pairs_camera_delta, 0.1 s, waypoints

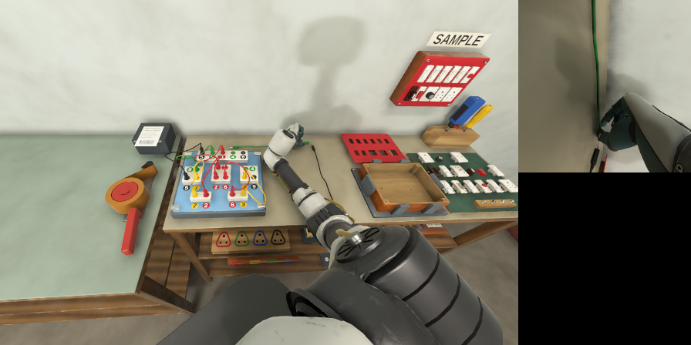R 185 -133 861, 73 22 64, -27 -77 57, 0, tips 15 36 124, 16 57 125, 6 43 74, -10 40 66, -21 39 59. Base. Head -38 46. Camera 578, 5 -64 -77

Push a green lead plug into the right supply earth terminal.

position x=+3 y=+2 z=+2 rotation rx=+0.0 ry=-0.1 rz=+0.0 thumb thumb_x=+0 thumb_y=+1 thumb_z=-1 index index_x=+1 index_y=-3 index_z=-1 middle middle_x=+0 middle_y=+0 middle_z=-1 ring ring_x=+0 ring_y=+0 ring_z=-1 little little_x=+0 little_y=+0 little_z=-1 | base forward=+0 left=+0 turn_left=+0.0 | head pan=+0.2 tilt=+0.0
